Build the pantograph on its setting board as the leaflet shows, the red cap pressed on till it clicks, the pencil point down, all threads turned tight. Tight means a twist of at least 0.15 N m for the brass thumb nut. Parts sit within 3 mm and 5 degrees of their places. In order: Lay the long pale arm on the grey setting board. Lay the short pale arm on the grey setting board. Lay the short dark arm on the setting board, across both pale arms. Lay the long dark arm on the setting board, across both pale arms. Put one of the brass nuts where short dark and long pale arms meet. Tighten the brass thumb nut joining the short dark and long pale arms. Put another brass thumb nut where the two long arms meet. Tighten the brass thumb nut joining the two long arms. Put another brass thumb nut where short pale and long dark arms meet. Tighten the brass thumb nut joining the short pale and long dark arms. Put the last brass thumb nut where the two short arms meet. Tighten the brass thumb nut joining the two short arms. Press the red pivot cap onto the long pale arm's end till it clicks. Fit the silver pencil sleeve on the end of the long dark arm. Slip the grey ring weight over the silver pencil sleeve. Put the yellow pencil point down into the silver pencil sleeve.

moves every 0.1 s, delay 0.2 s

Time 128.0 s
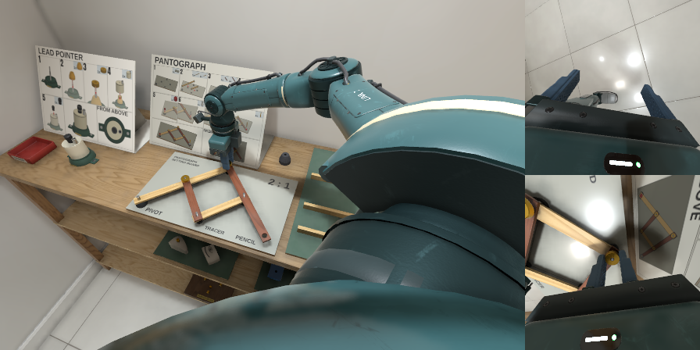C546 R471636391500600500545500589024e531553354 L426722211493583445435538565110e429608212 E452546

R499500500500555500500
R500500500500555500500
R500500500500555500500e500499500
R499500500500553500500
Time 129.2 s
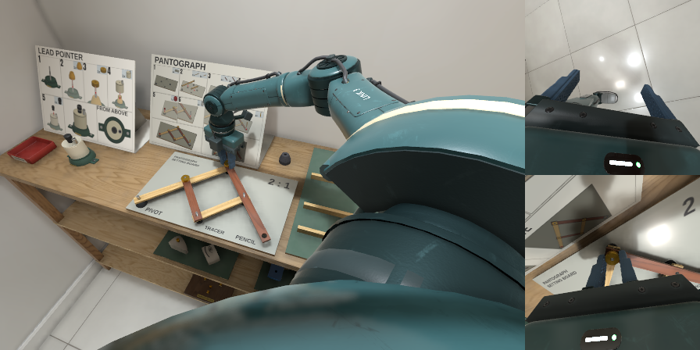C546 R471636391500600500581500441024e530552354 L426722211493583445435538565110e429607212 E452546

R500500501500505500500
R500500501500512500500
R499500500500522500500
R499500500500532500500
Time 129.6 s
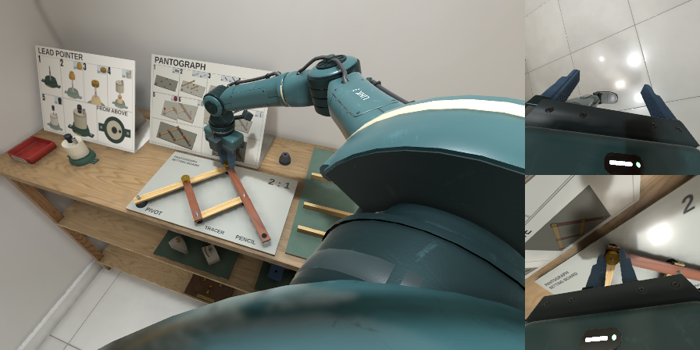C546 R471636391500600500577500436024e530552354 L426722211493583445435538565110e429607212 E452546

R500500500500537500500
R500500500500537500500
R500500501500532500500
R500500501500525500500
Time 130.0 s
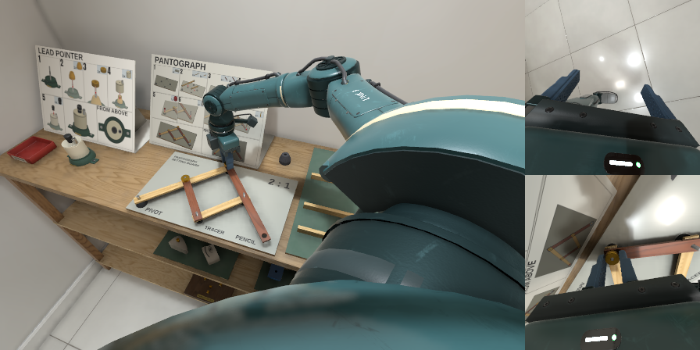C546 R471636391500600500539500408024e530553354 L426722211493583445435538565110e429607212 E452546

R500500500500516500500e498497501
hold
hold
hold
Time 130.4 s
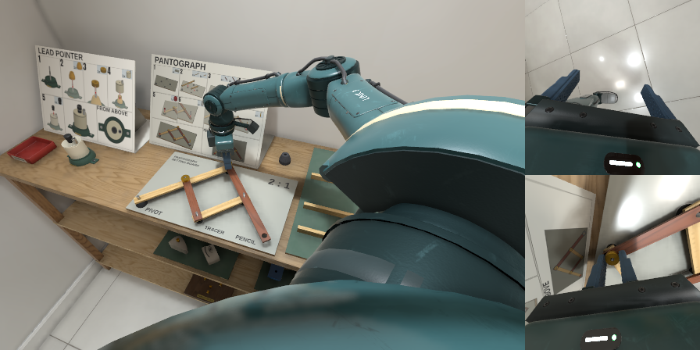C546 R471636391500600500516500401024e530552354 L426722211493583445435538565110e429607212 E452546

R500500500500500500512
hold
hold
hold
hold
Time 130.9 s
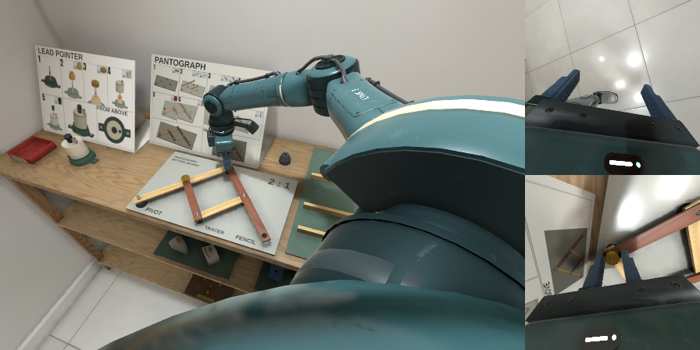C546 R471636391500600500516500401036e530552354 L426722211493583445435538565110e429607212 E452546

hold
R500495500
R501484499500498500500
R502473499500496500500
R502466499500495500500
R506464497500492500505
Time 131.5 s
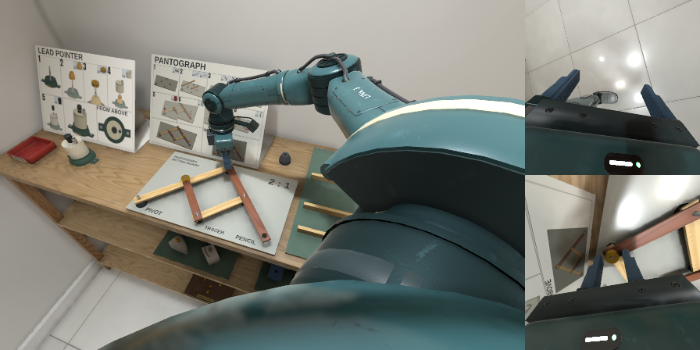C546 R471631391500600500517500402036e532549355 L426722211493583445435538565110e429607212 E452546

R514464493500486500500
R527466489500479500500
R541467485499471500500
R553472483499466500500
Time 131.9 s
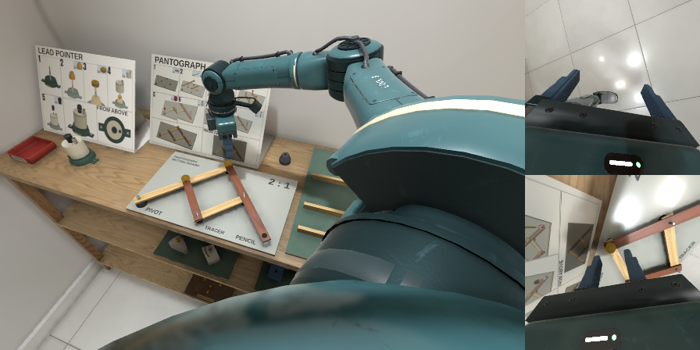C546 R475617389500600501532500405041e543543355 L426722211493583445435538565110e429607212 E452546

R559478483499464500500
R563485486499464500500
R565491488499464500500
R565496491499464500500
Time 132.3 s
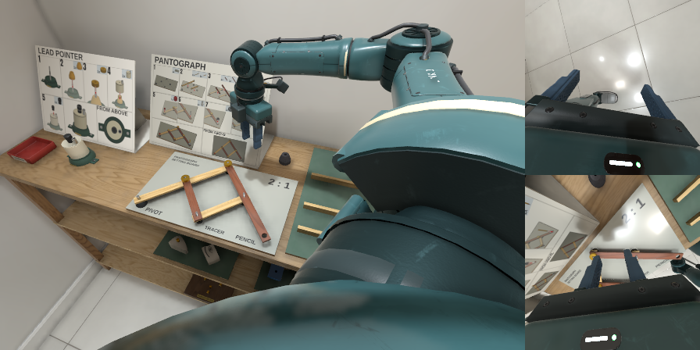C546 R497605383500600501573501431041e567540348 L426722211493583445435538565110e429607212 E452546

R566500493499464500500
R565505496500464500500
R565509498500464500500e536500466
R564513500500464500500e529502467 Le500500500
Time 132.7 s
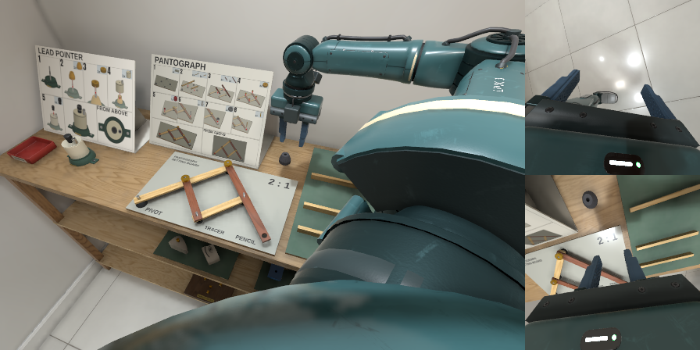C546 R524604380500600500597501476041e587538334 L426722211493583445435538565110e429607212 E452546

R564517503500464500500e524502470
R561521505500464500500e517499476
R561526506500463500500e512498483
R557529508501463500500e507499490
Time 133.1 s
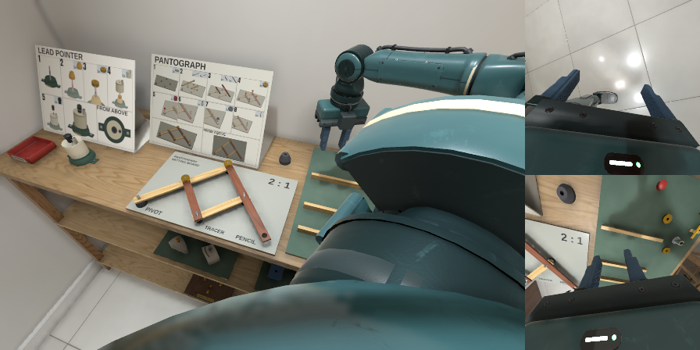C546 R551610381499600500596500527041e597538321 L426722211493583445435538565110e429607212 E452546

R553534510501464500500e502502496
R545538509501466500500 Le502500500
R533540508501470500500
R520537506501477499500
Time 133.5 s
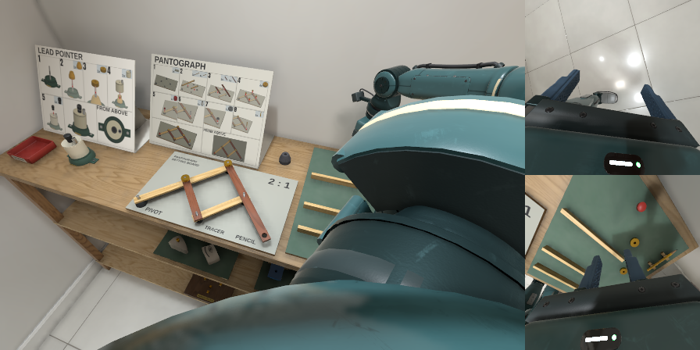C546 R571620384499600500575501566041e599538319 L426722212493583445435538565110e428607211 E452546

R510529503501487499500
R503518501
hold
hold
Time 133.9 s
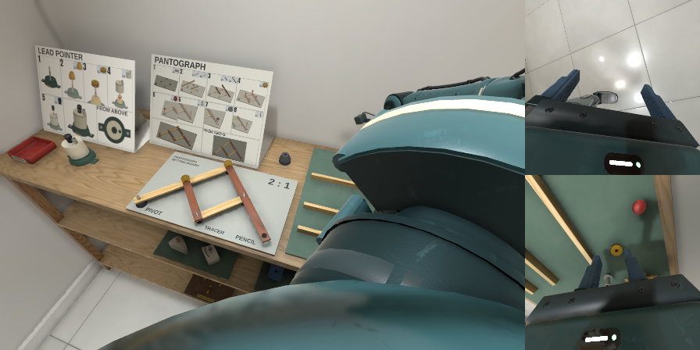C546 R581636386500600500549500587041e595540324 L426722211493583445435538565110e429607211 E452546

R500500500
hold
R500503502
R502507505
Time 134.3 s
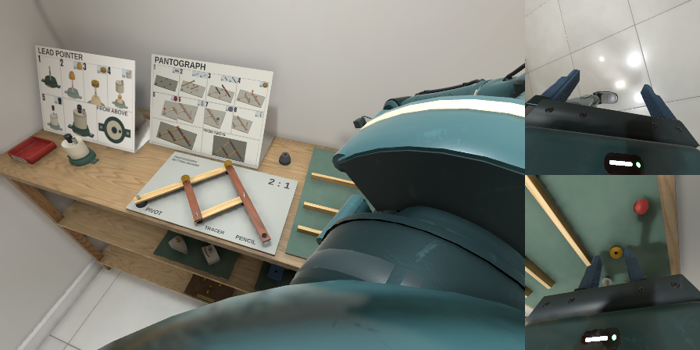C546 R582638386500600500549500587041e595540325 L426722211493583445435538565110e429607212 E452546

R502511506500499499500
R502512504
R500510501
hold
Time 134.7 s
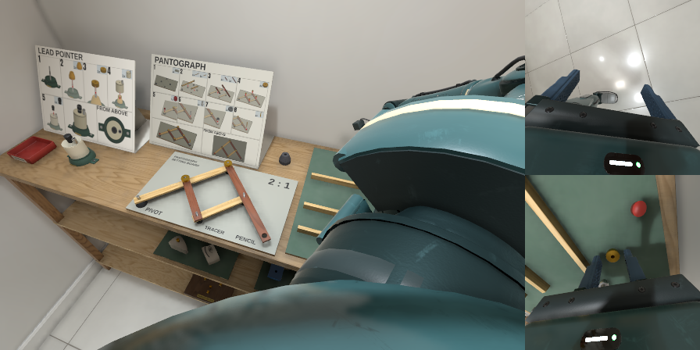C546 R582642388501600500548500588041e591541329 L426722211493583445435538565110e429607212 E452546

hold
hold
R500500500500501500460
hold
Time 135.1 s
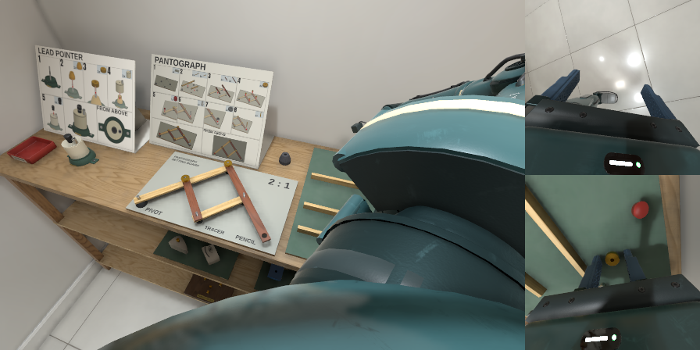C546 R582643388501600500548499588041e591541330 L426722211493583445435538565110e429607212 E452546

hold
hold
hold
hold
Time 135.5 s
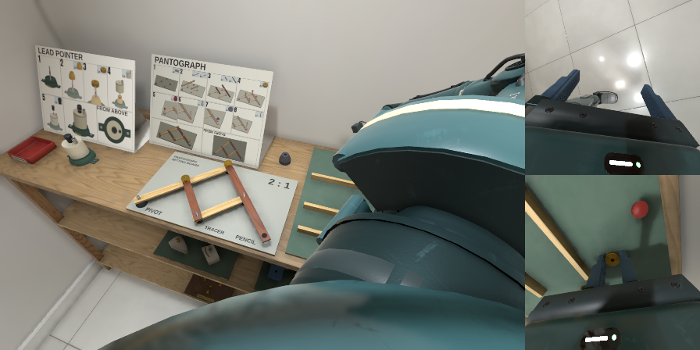C546 R582643388501600500548499587024e591541330 L426722211493583445435538565110e429607212 E452546

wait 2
R500494500500494500500
R499487500500488500500
R498482500501484500500
R496479501500482500500
R497478501500480500500
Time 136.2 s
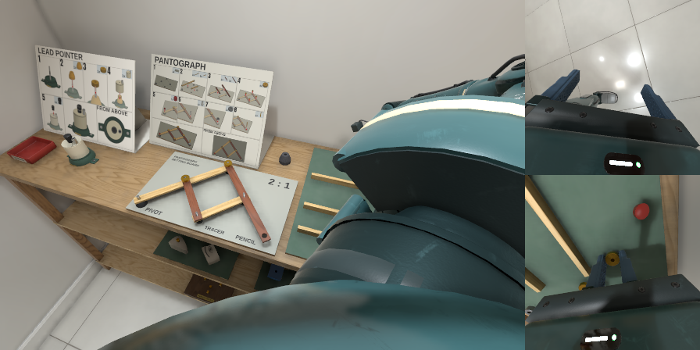C546 R582639388501600500539499592024e593540327 L426722211493583445435538565110e429607212 E452546

R496479501500480500500
R494483500500479501500
R492487501500477500500
R489491502500474500500
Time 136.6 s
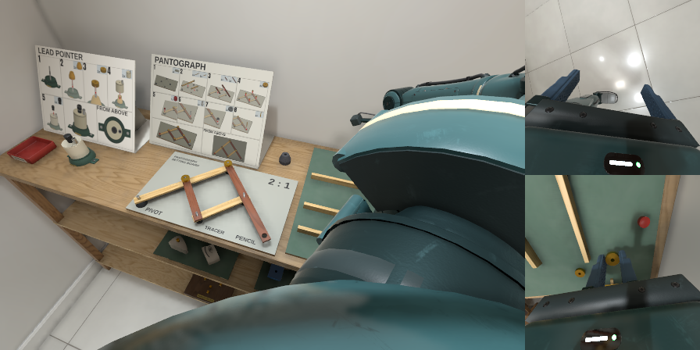C546 R580631388501600501511499599024e596539323 L426722211493583445435538565110e429607212 E452546

R486493503500471500500
R481493503500469501500
R477492503500467500500
R474491503500466500500
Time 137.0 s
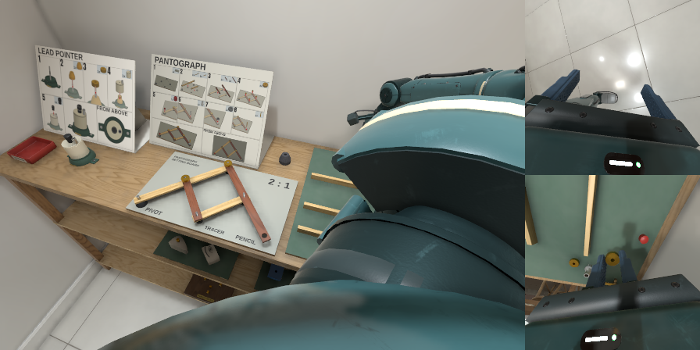C546 R575627389500600501473499596024e595539324 L426722211493583445435538565110e429607212 E452546

R469491503500465500500
R465491503500466501500
R462491502500466500500
R458491501501465500500
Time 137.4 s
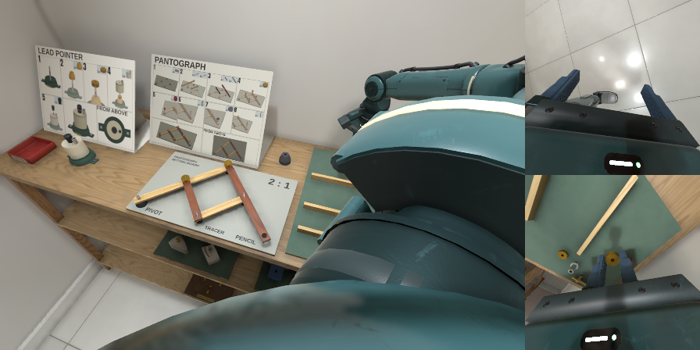C546 R563623390500600500430499572024e593539328 L426722211493583445435538565110e429607212 E452546

R454491500501465500500
R450491499500465501500
R447491497500465501500
R444492493500465500500
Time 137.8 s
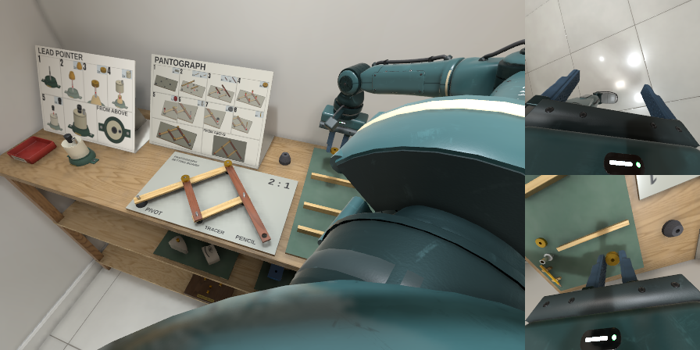C546 R546619390500600501404499529024e587539334 L426722211493583445435538565110e429607212 E452546

R441493490500465500500
R440495486500465500500
R440496482500466500500e469500522
R440499476500465500500e468498520 Le500500500
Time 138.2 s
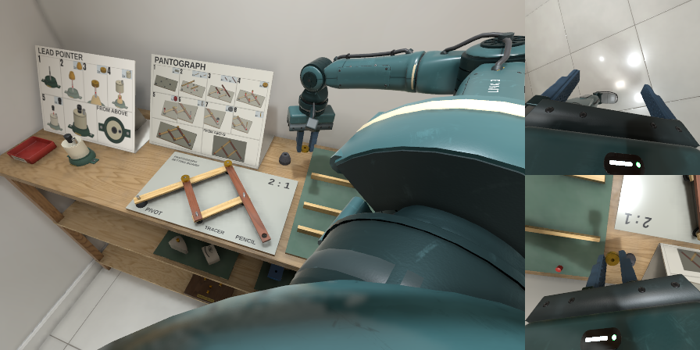C546 R522616387499600500402499479024e577540342 L426722211493583445435538565110e429607212 E452546

R443502470500465500500
R450507463500465500500
R457511459500466500500
R470517462500469501500
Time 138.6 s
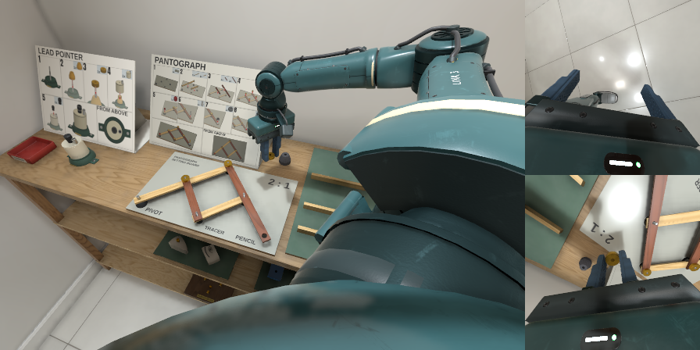C546 R498617376500600500425500434024e563540349 L426722211493583445435538565110e429607212 E452546

R481521470500474501500
R492521483500485500500
R498519494500494500500e491501503
R501512499e496500501
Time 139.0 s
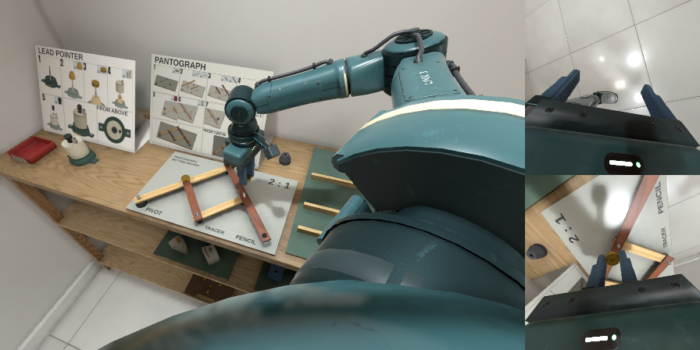C546 R486624362500600500458500409024e556543352 L426722211493583445435538565110e429607212 E452546

R500504501
R500500500
hold
R500500500
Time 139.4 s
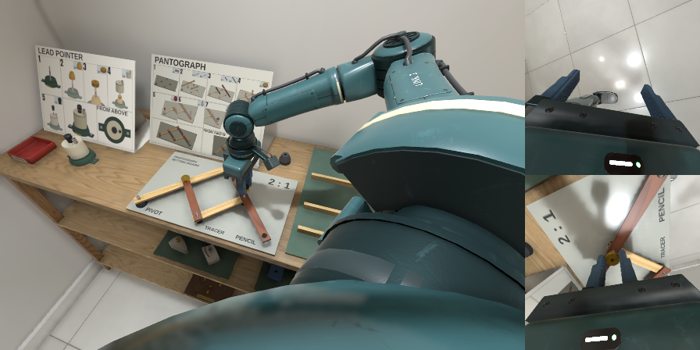C546 R486628361500600500460500408024e555543352 L426722211493583445434538565110e429608212 E452546

R498503501
R496506501
R497507500501500500500
R499506500
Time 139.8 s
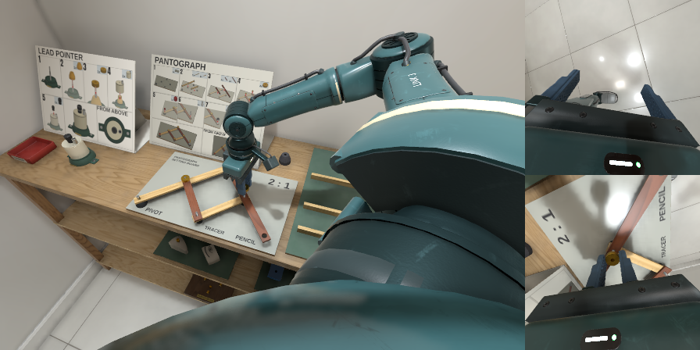C546 R485630361500600500460500408024e554543352 L426722211493583445435538565110e429608212 E452546

hold
R500501500
hold
hold
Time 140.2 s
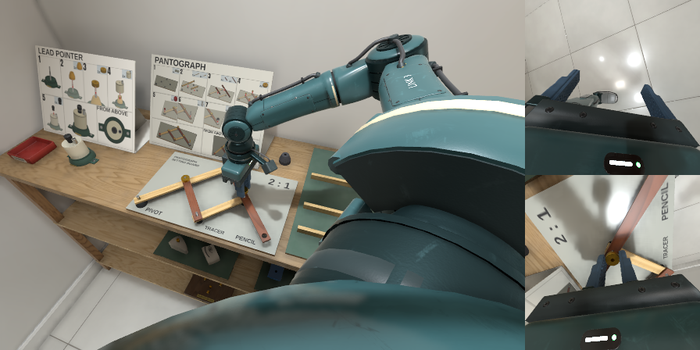C546 R485631361500600501460501408024e553544353 L426722211493583445435538565110e429608212 E452546

R500503500
R501506500
R501509500
R500509500
R500506500
R500502500
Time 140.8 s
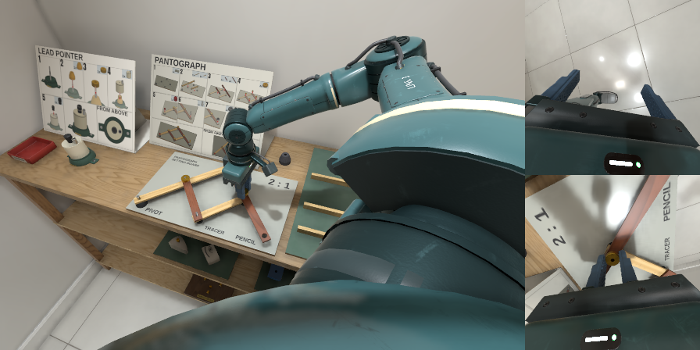C546 R485634361500600501460501408024e552545353 L426722211493583445435538565110e429608212 E452546

hold
hold
R500501500500511500500
R500501500500523500500
R500501500500535499500
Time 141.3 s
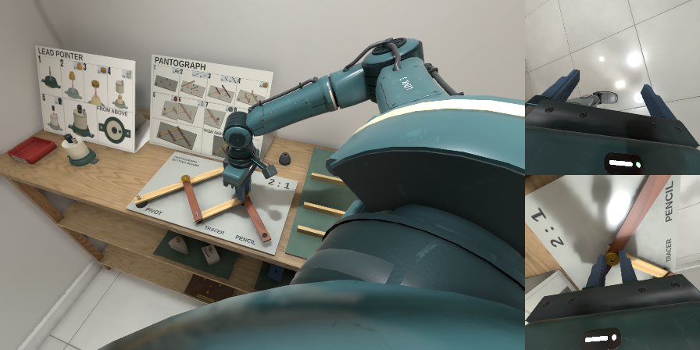C546 R485635361500600501459501409024e552545353 L426722211493583445435538565110e429608212 E452546

R500501500500543499500
R500501500500550499500e497500501
R500501500500553500500
R500501500500555499500
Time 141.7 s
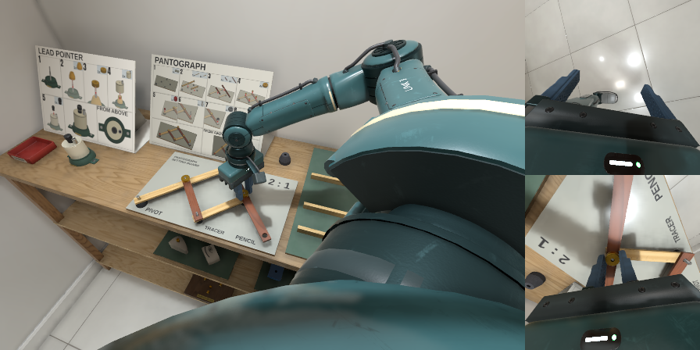C546 R485635361500600501419500441024e552546353 L426722212493583445435538565110e429608212 E452546

R500501500500555499500
R500501500500555499500
R500501500500554499500e499501500
R500501500500555499500
